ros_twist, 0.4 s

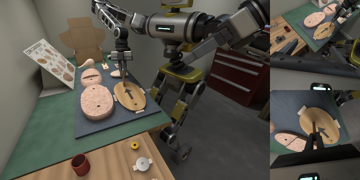R 316 -101 905, 21 22 -95, -72 69 1, 11. L 310 280 1092, 33 -66 -67, -92 -38 -8, 110. Base. Camera 629 454 1197, -48 -69 -54, -80 60 -6

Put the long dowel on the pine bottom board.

right_twist: {linear: {x: -0.001, y: 0.000, z: -0.024}, angular: {x: 0.01, y: -0.01, z: 0.00}}
right_gripper: {position: 0.000}
left_twist: {linear: {x: 0.000, y: 0.000, z: 0.000}, angular: {x: 0.00, y: 0.00, z: 0.00}}
left_gripper: {position: 0.110}
cmd_vel: {linear: {x: 0.000, y: 0.000}, angular: {z: 0.000}}
